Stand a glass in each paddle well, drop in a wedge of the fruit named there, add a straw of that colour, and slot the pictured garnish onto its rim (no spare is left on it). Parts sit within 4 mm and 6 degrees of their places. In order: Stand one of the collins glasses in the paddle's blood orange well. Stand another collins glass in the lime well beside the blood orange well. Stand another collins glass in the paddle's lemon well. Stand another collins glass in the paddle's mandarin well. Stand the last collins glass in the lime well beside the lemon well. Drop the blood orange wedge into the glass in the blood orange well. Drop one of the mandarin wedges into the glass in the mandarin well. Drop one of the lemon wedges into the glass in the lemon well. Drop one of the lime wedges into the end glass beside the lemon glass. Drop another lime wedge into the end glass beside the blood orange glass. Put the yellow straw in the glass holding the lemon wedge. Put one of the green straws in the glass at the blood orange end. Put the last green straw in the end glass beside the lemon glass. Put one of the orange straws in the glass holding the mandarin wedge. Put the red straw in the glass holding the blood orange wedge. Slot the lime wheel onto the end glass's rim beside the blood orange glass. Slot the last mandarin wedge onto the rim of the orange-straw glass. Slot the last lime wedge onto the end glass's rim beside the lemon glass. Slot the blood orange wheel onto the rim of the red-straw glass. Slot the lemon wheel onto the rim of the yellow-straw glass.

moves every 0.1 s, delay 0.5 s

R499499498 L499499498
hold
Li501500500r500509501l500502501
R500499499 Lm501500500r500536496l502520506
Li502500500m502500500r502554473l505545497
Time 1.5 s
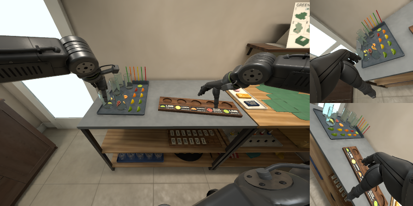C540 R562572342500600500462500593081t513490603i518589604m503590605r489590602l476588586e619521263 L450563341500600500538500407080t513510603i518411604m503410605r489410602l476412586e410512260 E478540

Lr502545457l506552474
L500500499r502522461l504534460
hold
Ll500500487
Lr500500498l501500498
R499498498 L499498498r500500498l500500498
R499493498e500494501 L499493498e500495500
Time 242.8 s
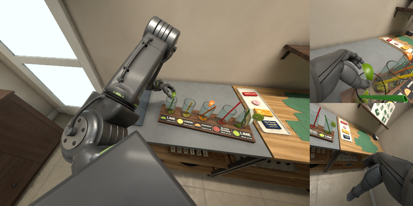C549 R631569210500600500576500565081t513490603i518589604m503590605r489590602l476588586e573518132 L532619375566566463458492410043t513490605i520431606m505438605r492465551l482466547e507527337 E550548

hold
Lt500497500
Lt500499500i500501500
Lt500501500i500499500m500499500
Lt500501500i500498500m500498500
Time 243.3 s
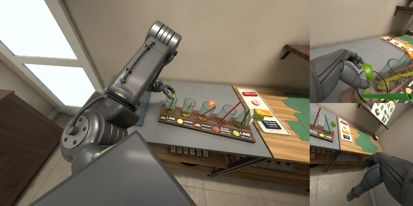C549 R631569210500600500576500565081t513490603i518589604m503590605r489590602l476588586e573518131 L532621375566566463458492410043t513490605i520431606m505438605r492465551l482466547e508529337 E550548

Lt500502500i500498500m500497500
Lt500503500i500497500m500497500
Lt500506500i500495500m500493500r500500501
Lt500507500i500493500m500487500r500500502l500500501
Lt500504500i500496500m500489500l500501502
Lr500500502
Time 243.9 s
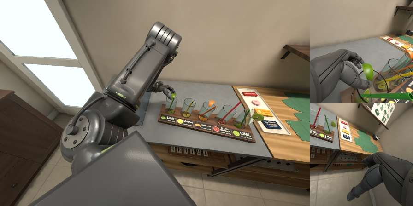C549 R631569210500600500576500565081t513490603i518589604m503590605r489590602l476588586e573518132 L532622375566566463458492410045t513491605i520429606m505437605r492465551l482466547e508530337 E550548

Ll500501502
L498498500r500500502
L495495501i500501500r500501502
L491488504t500497500m500502500r500500501
L487479506t500500499m500501500r500500501l501500501
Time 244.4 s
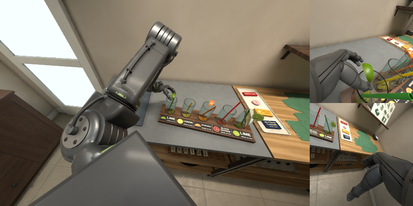C549 R631569210500600500576500565081t513490603i518589604m503590605r489590602l476588586e573518131 L532622375566566463458492410062t513498605i520422606m505425605r492466553l482467547e508530337 E550548

L488465506t500498500m500502500r500500499l501500500
L491454504t499501500m500499500r499500500
L495453502
L497459500
L498472500t500501500l500500501
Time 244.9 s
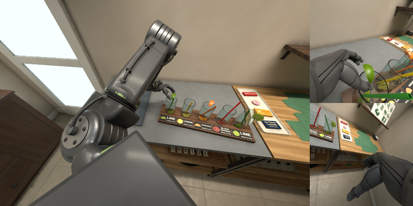C549 R631569210500600500576500565081t513490603i518589604m503590605r489590602l476588586e573518131 L530620376566566463458492410061t513497605i520423606m505424605r492466555l482468549e508529337 E550548

hold
hold
hold
hold
hold
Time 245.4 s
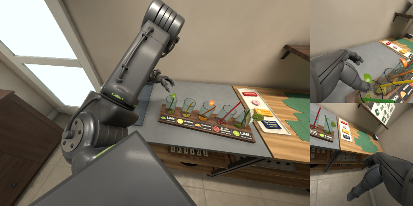C549 R631569210500600500576500565081t513490603i518589604m503590605r489590602l476588586e573518132 L528604377566566464458492410061t512498605i520423606m505423605r491466555l482468550e507518333 E550548

hold
hold
L500499499
Le498499501
hold
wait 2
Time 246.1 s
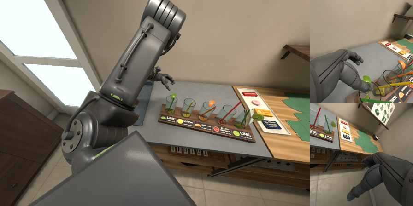C549 R631569210500600500576500565081t513490603i518589604m503590605r489590602l476588586e573518131 L528602377566566463458492410062t512498605i520423606m505423605r491466555l482468550e507516331 E550548

hold
L497502501
L493506503499497501500
L487512507498494502500e503511505
L478520511497489503500e506518507
L469528515495485505500e509527509
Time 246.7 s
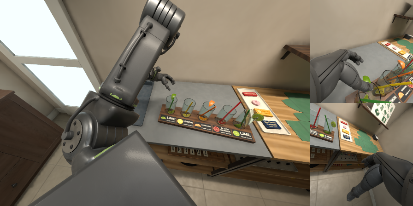C549 R631569210500600500576500565081t513490603i518589604m503590605r489590602l476588586e573518132 L528602377566566463458492410062t512498605i520423606m505423605r491466555l482468550e506515331 E550548

L458535518495480506500e509536512
L447541522495476508500e509543513
L435544524496473509500e508551514
L424545524497470511500e508560513
L413543524499468512500e504566512
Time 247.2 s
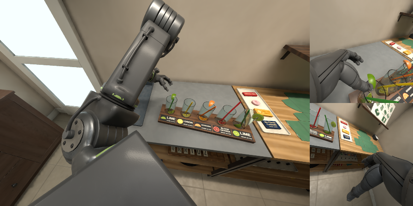C549 R631569210500600500576500565081t513490603i518589604m503590605r489590602l476588586e573518132 L524606379567567466464489407062t512498605i520423606m505423605r491466555l482468550e507518333 E550548

L404539523502468514500e502573509
L396532522505468515500e497579505
L392522521509470515500e490585501
L392511519513473516500e483588496
L397500518516477515500e475590490
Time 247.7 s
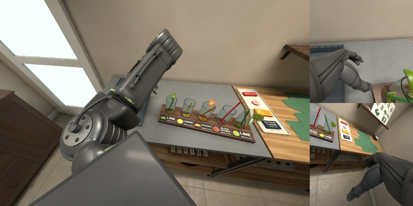C549 R631569210500600500576500565081t513490603i518589604m503590605r489590602l476588586e573518131 L501622389567572484498480402062t512498605i520423606m505423605r491466555l482468550e510535338 E550548

L406489516518482515500e469589483
L420480515519489513500e461587476
L436475514519496512500e454583470
L454474512518502509500e446577464
L473478509515508506500e440570459
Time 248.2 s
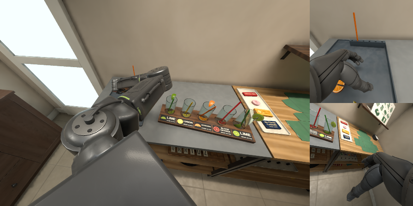C549 R631569210500600500576500565081t513490603i518589604m503590605r489590602l476588586e573518131 L461633398552584515540492409062t512498605i520423606m505423605r491466555l482468550e507564340 E550548

L490485505511514503500e435561455
L502493500506519502500e430551453
L509501496502524504500e424538453
L510508492499529508500e420525456
L508513489497533514500e417511460
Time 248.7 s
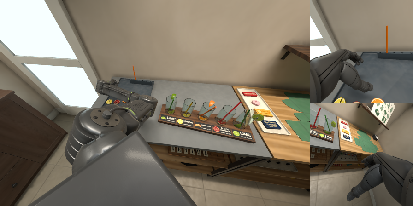C549 R631569210500600500576500565081t513490603i518589604m503590605r489590602l476588586e573518132 L432625405535585540548520415062t512498605i520423606m505423605r491466555l482468550e492597332 E550548

L504516488497536520500e416497467
L500518487498538524500e419485474
L496520485498539525500e425475480
L493522484497538524500e432469486
L490523482496535522500e441465491
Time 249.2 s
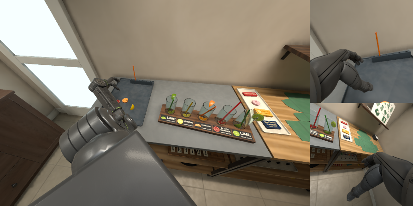C549 R631569210500600500576500565081t513490603i518589604m503590605r489590602l476588586e574518132 L433623405539585536525528407062t513498605i520423606m505423605r491466555l482468550e466616315 E550548

L489523482495531519500e450465494
L487521482495527516500e459466497
L487519482495523513500e467469499
L488516484495519511500e474472500
L489513486495515509500e481477501
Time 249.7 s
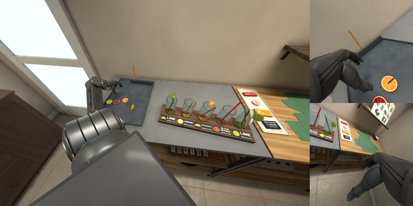C549 R631569210500600500576500565081t513490603i518589604m503590605r489590602l476588586e574518132 L433631399522597514465521409062t513498605i520423606m505423605r491466555l482468550e436612304 E550548

L491510489496510506500e487483501
L494506493498507504500e492489501
hold
L498501498
hold
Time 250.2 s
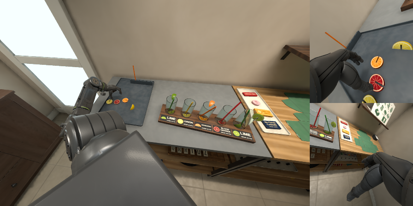C549 R631569210500600500576500565081t513490603i518589604m503590605r489590602l476588586e574518132 L428639392505600503434505425062t513498605i520423606m505423605r491466555l482468550e420599303 E550548

hold
hold
L500508499
L501517498499499500500
L501523498
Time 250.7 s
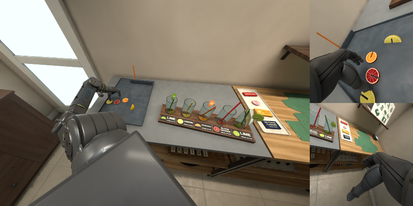C549 R631569210500600500576500565081t513490603i518589604m503590605r489590602l476588586e574518132 L425642390500600500428500430062t513498605i520423606m505423605r491466555l482468550e417595303 E550548

L501523499
L500521499
L500518499t500499500i500501500m500503500
L500514499t500493500i500507500m500508500
Lt500490500i500511500m500512500
L500504500t500490500i500510500m500512500
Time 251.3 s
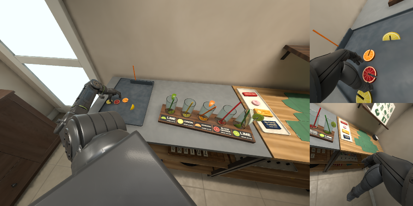C549 R631569210500600500576500565081t513490603i518589604m503590605r489590602l476588586e574518132 L426647390500600499429500430062t513498605i520423606m505423605r491466555l482468550e418596303 E550548

Lt500490500i500510500m500510500
Lt500502500i500505500m500499500
Lt500500499i500501500m500501500
Lt500498499m500501499r501500499l500499499
Lt500496500m500502500r500500498l500500498
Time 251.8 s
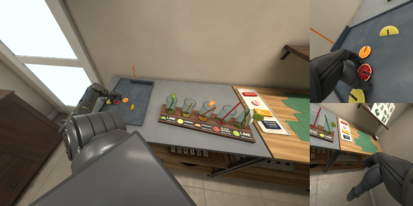C549 R631569210500600500576500565081t513490603i518589604m503590605r489590602l476588586e574518132 L426652390500600500429500430047t513491605i520431606m505431605r491466555l482468550e420598304 E550548

L499502499t500496500i499502500m500503500
L499501499r500500498l500500498
L499498499
L499490499
L500481499
L505469498501500500500
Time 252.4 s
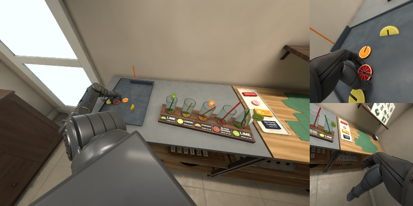C548 R631569211500600500576500565081t513490603i518589604m503590605r489590602l476588586e574518132 L426652390500600500429500430044t512491604i521434606m505434605r492466554l482467549e420598304 E550548

L512460496503500500500
L528453491507499500500
L544449486511499499500
L560450481515499498500
L569454478518500498500
L576460476519500498500
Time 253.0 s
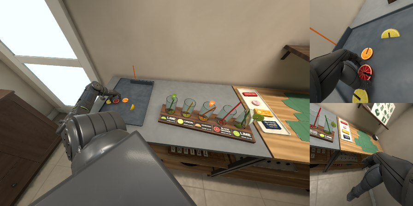C549 R631569210500600500576500565081t513490603i518589604m503590605r489590602l476588586e574518132 L426648390500600500429500430043t512491604i520435606m505435606r492466553l482467548e418597303 E550548

L579464476520500497500
L582468475520500497500
L583470475521500496500
L583471475521500497500
L583471475521500497500
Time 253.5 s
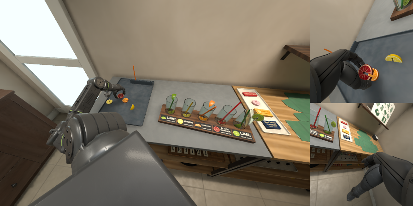C549 R631569210500600500576500565081t513490603i518589604m503590605r489590602l476588586e574518132 L442630386500599514430510430043t512490604i520435606m505435606r492466553l482467548e416599292 E550548

L583471476521499497500
L582471476521499497500
L582471476521499497500
L581472476521500497500e569533495
L581472476521500497500e570527495
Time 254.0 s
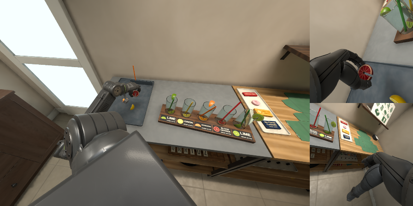C549 R631569211500600500576500565081t513490603i518589604m503590605r489590602l476588586e574518132 L470618378501593537430528434043t512490604i520435606m505435606r492466553l482467548e422609285 E550548

L581472476521500497500e563519500
L581472476521500498500e554511508
L581472476521500498500e548506516
L581472476522500498500e546501523
L581473476522500498500e545496531
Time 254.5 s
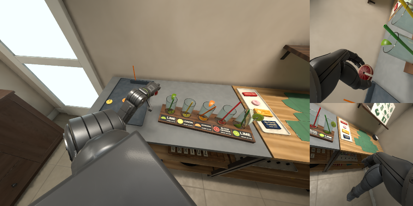C549 R631569211500600500576500565081t513490603i518589604m503590605r489590602l476588586e574518132 L502608370502579561432546443043t512490604i520435606m505435606r492466553l482467548e443622284 E550548

L580474476521500498500e546491536
L580474477521500498500e551488534
L580476477521500498500e553482537
L581479477522500498500e556477538
L581486478522500498500e556472536
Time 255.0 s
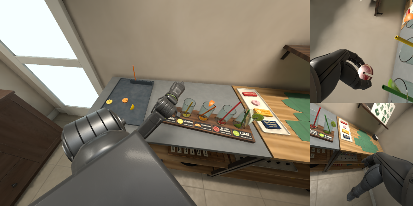C549 R631569211500600500576500565081t513490603i518589604m503590605r489590602l476588586e573518132 L537596361503557582434563459043t512490604i520435606m505435606r492466553l482467548e466628288 E550548

L580496479522500498500e558472523
L573510482520500498500e553475509
L563523484517500499500e548480498
L550537487513500499500
L538548491510500500500
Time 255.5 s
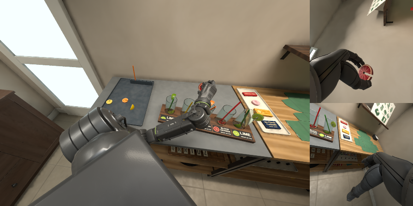C549 R631569210500600500576500565081t513490603i518589604m503590605r489590602l476588586e573518132 L569585353503532595436573478043t512490604i520435606m505435606r492466553l482467548e486623301 E550548

L526556495506500500500
L516559497504501500500
L508554498502501500500
L503545499
L500529500
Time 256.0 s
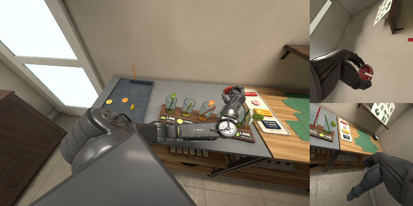C549 R631569210500600500576500565081t513490603i518589604m503590605r489590602l476588586e573518132 L597588345503506600438578497043t512490604i520435606m505435606r492466553l482467548e506614305 E550548

hold
L498506500
hold
hold
hold
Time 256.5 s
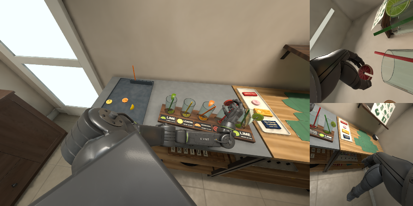C549 R631569210500600500576500565081t513490603i518589604m503590605r489590602l476588586e573518132 L605608344503499600438579503043t512491604i520435606m505435606r492466553l482467548e514611300 E550548

hold
hold
hold
L498499501
hold
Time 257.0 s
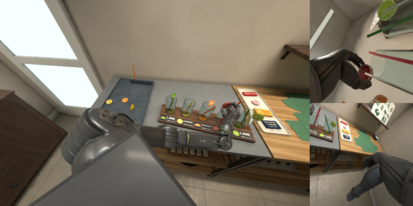C549 R631569210500600500576500565081t513490603i518589604m503590605r489590602l476588586e573518132 L605612344503500600438578502043t512490604i520435606m505435606r492466553l482467548e515611299 E550548

hold
L497502500501500501500
L497505500502500501500
L496508500503500501500
L497507500
L498505500e503496501
L499502500500500500500
hold
L498500500
hold
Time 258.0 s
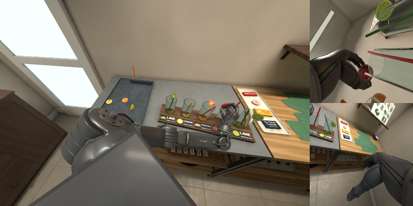C549 R631569210500600500576500565081t513490603i518589604m503590605r489590602l476588586e573518132 L605614344503498600437578504043t512490604i520435606m505435606r492466553l482467548e515611299 E550548

hold
hold
hold
hold
L499495500
L499491500
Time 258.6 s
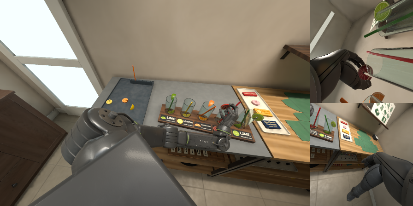C549 R631569211500600500576500565081t513490603i518589604m503590605r489590602l476588586e573518132 L605615344503497600437577504043t512490604i520435606m505434606r492466553l482467548e516611299 E550548

L498490500
hold
hold
hold
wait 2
L500502500
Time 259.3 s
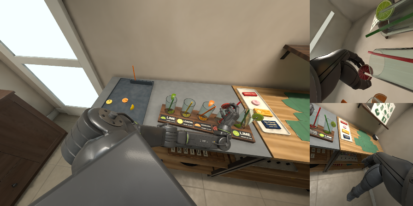C549 R631569210500600500576500565081t513490603i518589604m503590605r489590602l476588586e573518132 L605613344503497600437577504043t512490604i520435606m505435606r492466553l482467548e515611300 E550548

L500505500499500500500
L500507500
L499507500
hold
hold
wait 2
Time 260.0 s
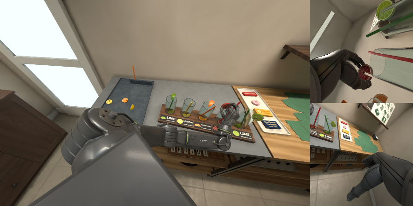C549 R631569210500600500576500565081t513490603i518589604m503590605r489590602l476588586e573518132 L605613344503497600437577504043t512490604i520435606m505435606r492466553l482467548e515611300 E550548

L499500500
hold
L499500500e503497502
hold
L498500500
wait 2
